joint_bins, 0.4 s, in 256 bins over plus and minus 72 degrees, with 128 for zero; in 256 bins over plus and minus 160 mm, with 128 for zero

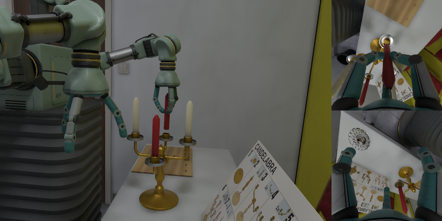R joints 101 72 -79 133 -119 130 106, 329 -329 309, 0 0 -100, 0 100 0, 142, tips 0 -82 147, 71 41 147, -71 41 147. L joints 111 26 -101 104 -104 100 99, 469 84 304, 2 -1 -100, 58 82 0, 15, tips 0 17 146, 12 -7 146, -14 -8 146. Torso joints 365. Base. Camera 551 -845 464, -9 98 -17, 99 10 4

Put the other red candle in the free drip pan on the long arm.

128 128 128 128 128 128 128 255 128 128 128 128 128 128 128 128 128 128 128 128 128 128 128 128 1 128 128 128 128 128 128 128 128 128 128 128 128 128
